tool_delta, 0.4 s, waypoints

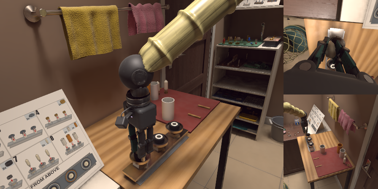R -22 366 438, 0 100 0, -60 0 80, 22. Camera 1315, -2 41 91, 100 6 0

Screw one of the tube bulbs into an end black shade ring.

R499501478500500489490
